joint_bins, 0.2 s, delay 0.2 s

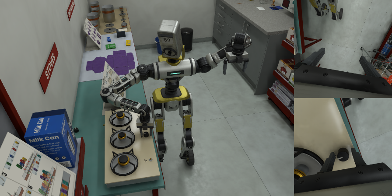R joints 66 64 -79 120 76 -86 67, 366 -255 98, 0 0 -100, 19 98 0, 52. L joints 163 53 -125 94 -48 115 -143, 330 310 490, 0 0 -100, 0 100 0, 110. Torso joints 432. Base. Camera 1514 -320 1285, -79 6 -61, 13 99 -6

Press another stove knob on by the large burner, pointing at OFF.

144 133 127 133 141 121 127 127 128 128 128 128 128 128 128 255 127 128 128 128
